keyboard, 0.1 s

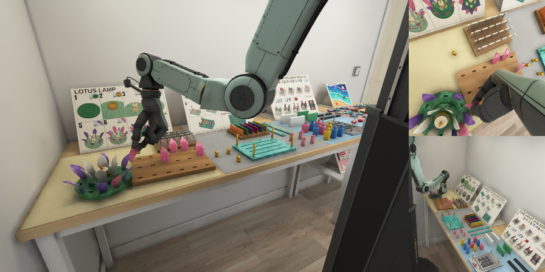R -227 252 584, -42 69 -59, 46 73 51, 0, tips 19 46 148, 22 65 150, 8 54 76, -14 51 68. Base. Camera 357, -1 36 93, 100 2 0

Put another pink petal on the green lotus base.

> a2 f1 s7 e7 l1
